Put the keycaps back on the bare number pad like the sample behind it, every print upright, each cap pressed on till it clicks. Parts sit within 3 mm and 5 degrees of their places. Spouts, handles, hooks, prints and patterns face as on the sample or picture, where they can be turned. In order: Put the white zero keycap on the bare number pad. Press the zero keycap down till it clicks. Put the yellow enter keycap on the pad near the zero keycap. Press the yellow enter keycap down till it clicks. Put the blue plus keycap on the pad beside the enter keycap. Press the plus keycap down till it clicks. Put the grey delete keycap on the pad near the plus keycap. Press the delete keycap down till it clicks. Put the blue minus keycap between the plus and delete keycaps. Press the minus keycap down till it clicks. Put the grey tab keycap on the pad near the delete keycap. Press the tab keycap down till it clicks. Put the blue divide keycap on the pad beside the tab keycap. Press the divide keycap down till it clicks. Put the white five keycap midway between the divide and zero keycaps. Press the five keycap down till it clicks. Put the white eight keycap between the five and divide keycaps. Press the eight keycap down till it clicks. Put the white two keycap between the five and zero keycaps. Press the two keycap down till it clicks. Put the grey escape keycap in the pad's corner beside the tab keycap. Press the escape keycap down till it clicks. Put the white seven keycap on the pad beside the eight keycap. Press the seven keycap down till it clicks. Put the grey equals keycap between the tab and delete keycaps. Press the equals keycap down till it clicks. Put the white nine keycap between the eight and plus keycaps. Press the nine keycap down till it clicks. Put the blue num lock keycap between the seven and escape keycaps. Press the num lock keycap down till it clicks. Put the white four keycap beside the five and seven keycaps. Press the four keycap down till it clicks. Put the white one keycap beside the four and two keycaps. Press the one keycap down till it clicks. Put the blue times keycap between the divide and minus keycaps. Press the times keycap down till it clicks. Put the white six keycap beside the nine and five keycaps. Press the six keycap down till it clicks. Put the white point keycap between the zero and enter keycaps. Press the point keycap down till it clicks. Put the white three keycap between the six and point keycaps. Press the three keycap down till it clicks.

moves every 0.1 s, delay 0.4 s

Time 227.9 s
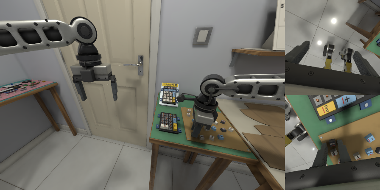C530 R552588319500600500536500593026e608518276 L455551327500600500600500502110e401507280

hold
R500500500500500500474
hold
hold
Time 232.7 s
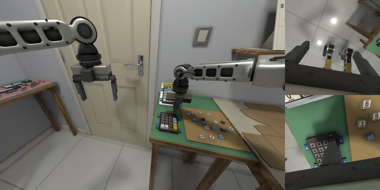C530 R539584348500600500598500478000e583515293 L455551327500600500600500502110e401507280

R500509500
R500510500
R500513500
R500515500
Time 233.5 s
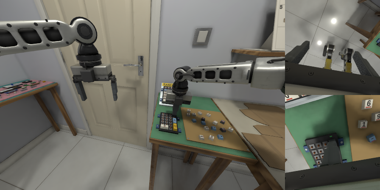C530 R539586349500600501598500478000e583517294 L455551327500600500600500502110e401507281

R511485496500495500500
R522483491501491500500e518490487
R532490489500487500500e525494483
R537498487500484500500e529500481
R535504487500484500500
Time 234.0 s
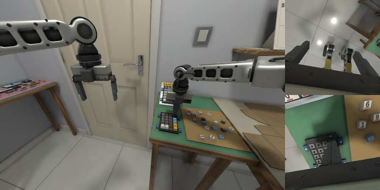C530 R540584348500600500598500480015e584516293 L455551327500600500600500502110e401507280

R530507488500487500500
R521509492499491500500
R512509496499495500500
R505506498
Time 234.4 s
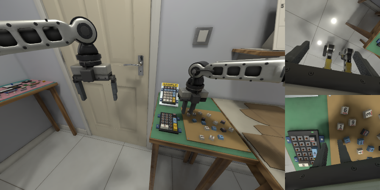C530 R554581343500600501600500501026e594514286 L455551327500600500600500502110e401507280

hold
hold
hold
R500505500500498500500
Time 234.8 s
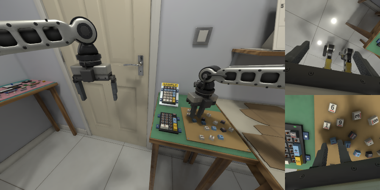C530 R562585340500600500599500512026e602517281 L455551327500600500600500502110e401507280

R501510500
R501512501500499500500
R500509501
R499505500
R500503500
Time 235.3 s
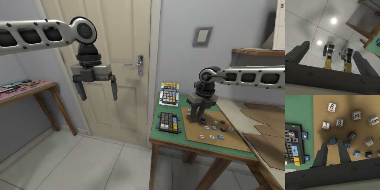C530 R562585340500600500599500514026e602517282 L455551327500600500600500502110e401507280

hold
hold
R500500500500500500474
hold
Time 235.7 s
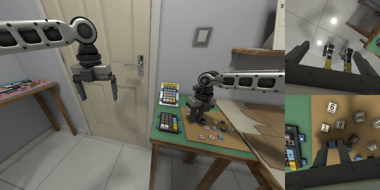C530 R562589340500600500599500515026e602519282 L455551327500600500600500502110e401507280

hold
hold
hold
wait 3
R500494500
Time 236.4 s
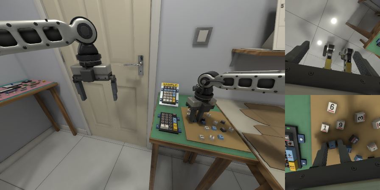C530 R562590340500600500599500515016e602519282 L455551327500600500600500502110e401507280

R498488500
R490487501500504500500
R481489503500508500500
R470490505500513500500
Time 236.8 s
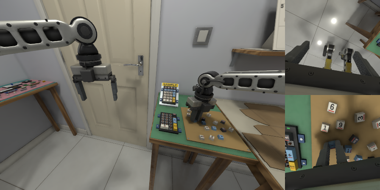C530 R562590340500600500599500515015e602519282 L455551327500600500600500502110e401507280

R461490507500517500500e474489516
R460494507500517500500e472490516
R465500506501515500500
R475505504500511500500
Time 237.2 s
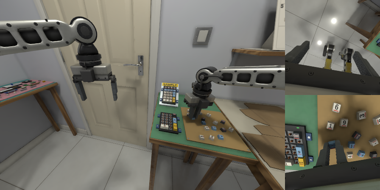C530 R558585341500600500600500509015e599517283 L455551327500600500600500502110e401507280

R485505502500506500500
R494503501500503500500
hold
hold
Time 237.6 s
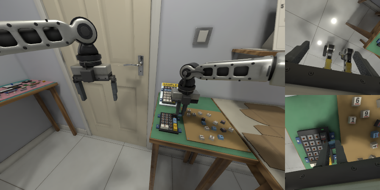C530 R541582343500600500599500484015e588513290 L455551327500600500600500502110e401507280

hold
hold
R500504500
R500507500
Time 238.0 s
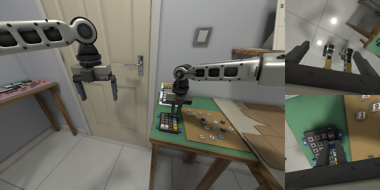C530 R537584344500600500597500478015e585514292 L455551327500600500600500502110e401507280

R500508500
R500506500
R501504500
R501502500500500500510
R500501500500500500507
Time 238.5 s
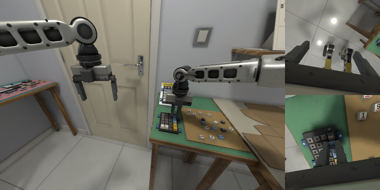C530 R537586344500600500597500478015e585514292 L455551327500600500600500502110e401507280

R500500500
R500494499
R500490499
R500493499
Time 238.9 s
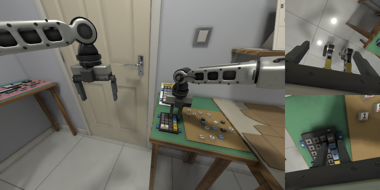C530 R538587344500600500597500478024e585515292 L455551327500600500600500502110e401507280

R500498500
hold
hold
R500500500500500500478
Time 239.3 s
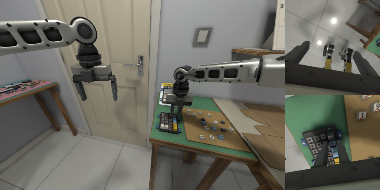C530 R538585344500600500598500478022e585514292 L455551327500600500600500502110e401507280

hold
hold
hold
hold
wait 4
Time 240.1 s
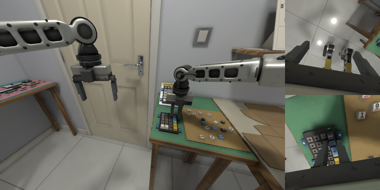C530 R538585344500600500597500478012e585514292 L455551327500600500600500502110e401507280

R500503500
R499506500
R500508500
R500509500
R501511500
R501514500
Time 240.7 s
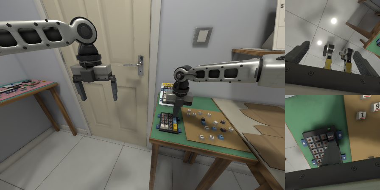C530 R538585344500600500597500478000e585514292 L455551327500600500600500502110e401507280

R501515500
hold
hold
R500502500
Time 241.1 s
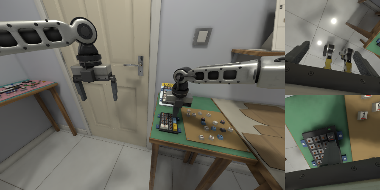C530 R537586344500600501597500478000e585515293 L455551327500600500600500502110e401507281

R503492499499498500526
R516485498500492500500
R532483496501486500500
R546489495500480500500
R555495495500476500500e533504477
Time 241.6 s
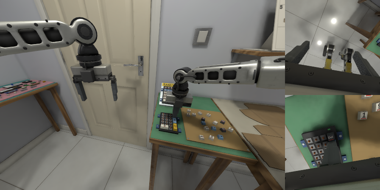C530 R538586344500600500597500478000e585515292 L455551327500600500600500502110e401507280

R558499494500475500500e532505475
R558500493500475500500e529507475
R558501493499474500500
R557503494500474500500
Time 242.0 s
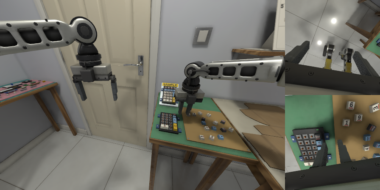C530 R550580343500600500600500498026e594514286 L455551327500600500600500502110e401507280

R551506495500477500500
R543508495500480499500
R530509497500486499500
R518509498500492499500
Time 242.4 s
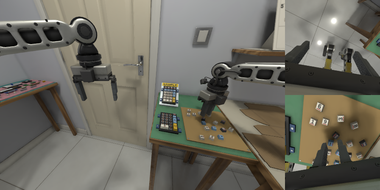C530 R576580340500600500593500536026e608518276 L455551327500600500600500502110e401507280

R507506500
R501502500500499500500
R500500500
hold
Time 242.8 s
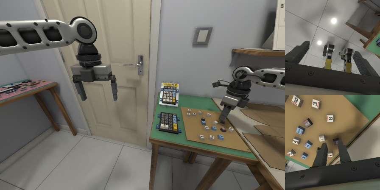C530 R595583338500600500579500561026e614523269 L455551327500600500600500502110e401507280

R500501500
R500505500
R500509500
R500510500
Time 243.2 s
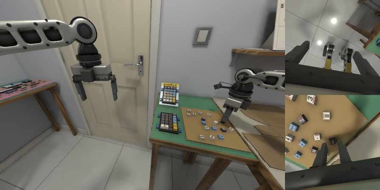C530 R597585338500600500577500564026e615523268 L455551327500600500600500502110e401507280

R500509500
R500506500
R500503501
hold
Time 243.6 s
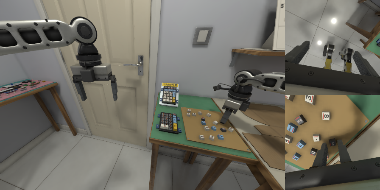C530 R597587338500600500577500564026e615524269 L455551327500600500600500502110e401507280

R499500500
R499500500500500500474
R500500500
hold
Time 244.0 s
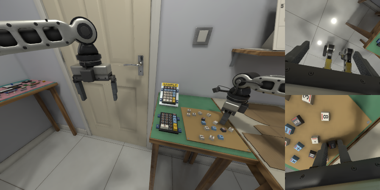C530 R597590338500600500577500564026e615525269 L455551327500600500600500502110e401507280

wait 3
R500494500
R498488500
R489487502500497500500e496491503
R477489505500493500500
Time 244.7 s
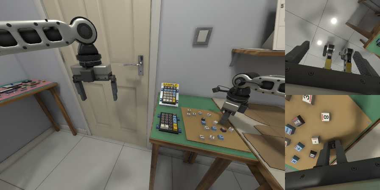C530 R597590338500600500577500564015e615525269 L455551327500600500600500502110e401507280

R463489508500490500500
R452489509500487500500
R446492510500485500500
R444496511500484500500
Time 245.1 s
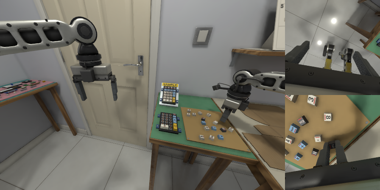C530 R595586339500600500576500565015e614523269 L455551327500600500600500502110e401507280

R443498512500484500500e470492526
R443499512500484501500e467493526
R443501511500484501500
R445502511500485500500
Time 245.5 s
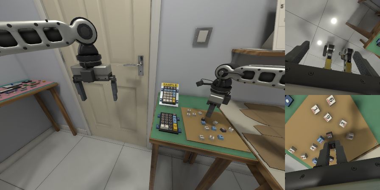C530 R575582342500600500562500578015e607520278 L455551327500600500600500502110e401507280

R449503510500486500500
R457504509501488501500
R471506506501492501500
R483505503500495500500
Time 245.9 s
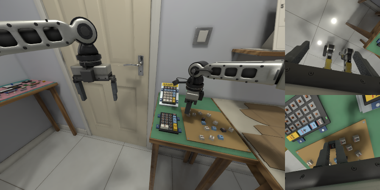C530 R550581347500600500541500591015e592517289 L455551327500600500600500502110e401507280

R493503501
R498501501
hold
hold
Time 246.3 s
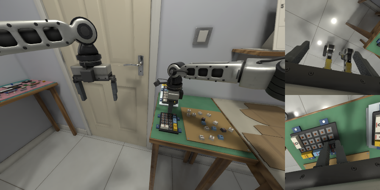C530 R531583350500600500524500597015e579519296 L455551327500600500600500502110e401507280

R501503500
R501507500
R501508500
R500506499
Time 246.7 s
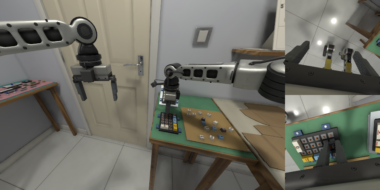C530 R529584351500600500522500598015e577520297 L455551327500600500600500502110e401507280

R500504499
R500502500500500500510
R500501500500500500507
hold
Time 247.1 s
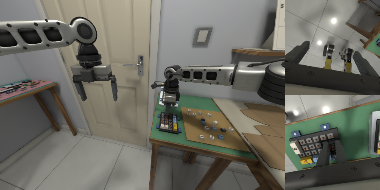C530 R529586351500600500522500598015e577521298 L455551327500600500600500502110e401507280

hold
R500499500
R500495500
R500490500
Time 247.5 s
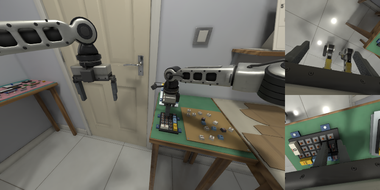C530 R529587351500600500522500598022e577521298 L455551327500600500600500502110e401507280

R500492500
hold
hold
R500500500500500500478
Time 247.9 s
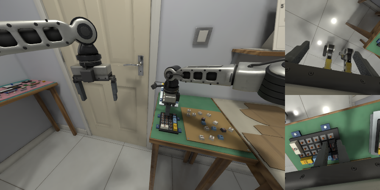C530 R529586351500600500522500598022e577521298 L455551327500600500600500502110e401507280

hold
hold
hold
R500501500
R500503500
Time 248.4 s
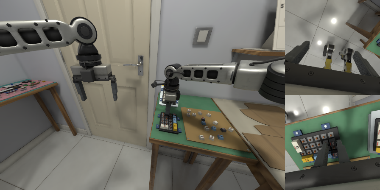C530 R529584351500600500522500598008e577520297 L455551327500600500600500502110e401507280

R500506500
R500508500
R500509500
R501511500
R501514500
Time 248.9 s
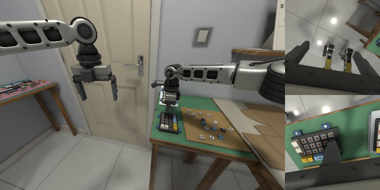C530 R529585351500600500522500598000e577520297 L455551327500600500600500502110e401507280

R501515500
hold
hold
R501502500
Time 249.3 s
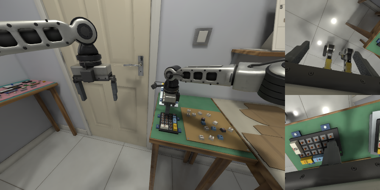C530 R529586351500600501522500598000e577521298 L455551327500600500600500502110e401507281

R503492499499500500526
R514485494500501500500e513488491
R526483487501502500500
R538489482500504500500
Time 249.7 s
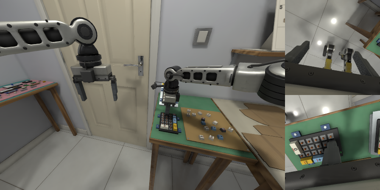C530 R529586351500600500522500598000e577521298 L455551327500600500600500502110e401507281

R546495479500505500500
R548498477500504500500
R548500477500504500500
R548501478499504500500
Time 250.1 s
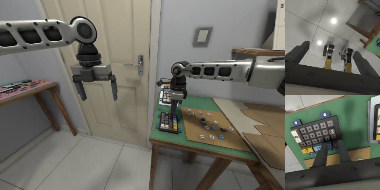C530 R537581347500600500524500597026e583517294 L455551327500600500600500502110e401507280

R547503478499504500500e531504468
R543506479499504500500
R536508483500504500500
R525509489
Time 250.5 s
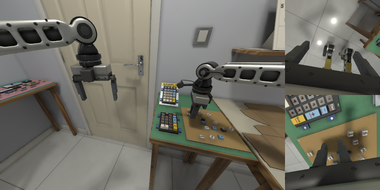C530 R559580337500600501531499595026e601517282 L455551327500600500600500502110e401507280

R514509493500501499500
R506506497
hold
hold
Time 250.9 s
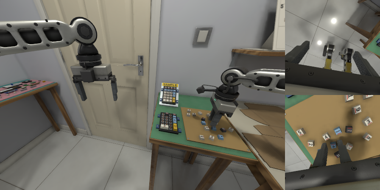C530 R577583329499600500536500593026e614521269 L455551327500600500600500502110e401507280

R500505500500501500500
R500509500500502500500
R500510500
R500509500500501500500
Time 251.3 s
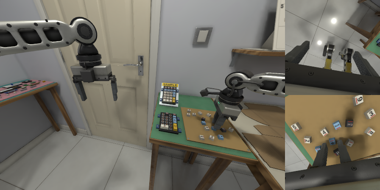C530 R579585328500600500537500593026e616523266 L455551327500600500600500502110e401507280

R500506500
R500503500
hold
hold
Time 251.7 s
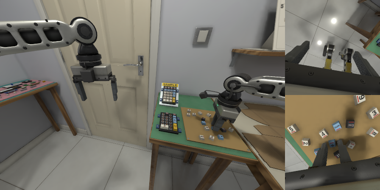C530 R579589328500600500539500592026e616524266 L455551327500600500600500502110e401507280

R500500500500500500474
hold
hold
hold
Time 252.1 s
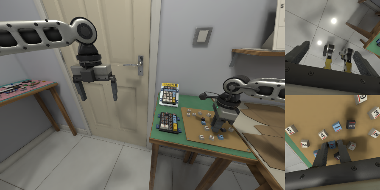C530 R579590328500600500539500592026e616524267 L455551327500600500600500502110e401507280

hold
hold
R500494500
R499488500500498500500
R490487504500490500500
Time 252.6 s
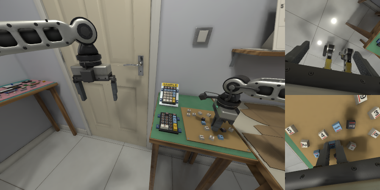C530 R579590328500600500539500592015e616524267 L455551327500600500600500502110e401507280

R479489508500480500500
R466490513499467500500e481489524
R455489517500456500500e474488530
R450492519500451500500e469492533
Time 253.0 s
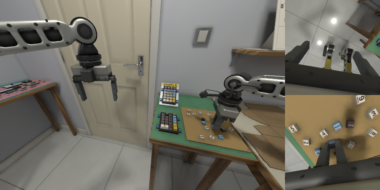C530 R579587328500600501536500593015e616524266 L455551327500600500600500502110e401507280

R448496519500449500500e466496533
R448499520500448500500e463499532
R448501519500448501500e462504530
R453503517500453501500e464505525
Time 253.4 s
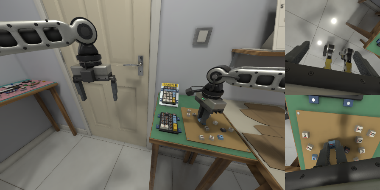C530 R562582334500600500481500598015e608519276 L455551327500600500600500502110e401507280

R461505515501460501500
R473505511501472500500
R485505506501484500500
R493503502500493500500
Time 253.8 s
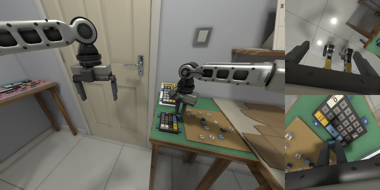C530 R539582342500600499417501556015e591519290 L455551327500600500600500502110e401507280

R498501501500498500500
hold
hold
hold
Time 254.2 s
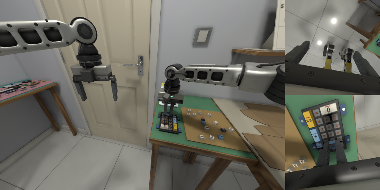C530 R528584346500600500403500523015e581521296 L455551327500600500600500502110e401507280

hold
R501504499
R501507499
R501508499
R500506500
R500504500
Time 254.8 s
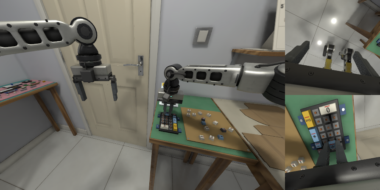C530 R528584346500600500402500522015e580522297 L455551327500600500600500502110e401507280

R500502500500500500510
R500501500500500500507
hold
hold
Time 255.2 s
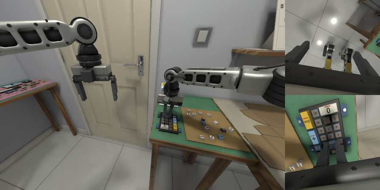C530 R528587346500600500402500522015e580523297 L455551327500600500600500502110e401507280

R500499500
R500494500
R500490500
R500493500
hold
